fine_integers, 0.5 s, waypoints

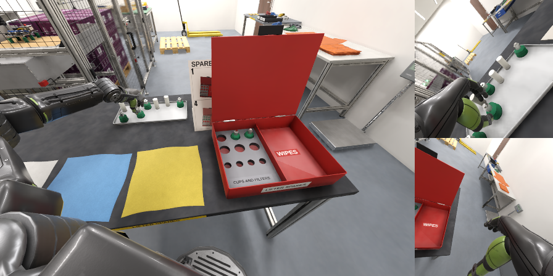R 454 -364 434, 0 0 -100, 100 0 0, 96, tips 15 -12 123, 21 106 124, 4 106 125, -13 107 122, -28 104 102. L 562 559 57, 16 18 -97, -96 -22 -20, 36, tips 15 -22 125, 23 -73 125, 7 -72 125, -10 -40 66, -21 -39 59. Base. Head 20 46. Camera 97 28 485, 65 24 -72, 34 -94 0
45422,-36377,43391,-22214,-22187,14,9600,1493,-1202,12307,2112,10563,12425,394,10632,12533,-1255,10667,12163,-2815,10435,10223,56245,55908,5693,-22822,17918,-211,3566,1472,-2175,12452,2346,-7257,12529,657,-7226,12522,-984,-3990,6583,-2121,-3949,5910,0,0,0,3484,8011

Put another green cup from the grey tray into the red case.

45329,-36437,43410,-22213,-22185,2,9600,1492,-1201,12307,2112,10562,12425,393,10631,12533,-1256,10666,12164,-2815,10434,10224,56314,55720,5093,-22817,17912,-234,3597,1491,-2176,12452,2343,-7264,12527,651,-7196,12516,-989,-3982,6583,-2095,-3929,5760,-13,-9,-2,3459,8008
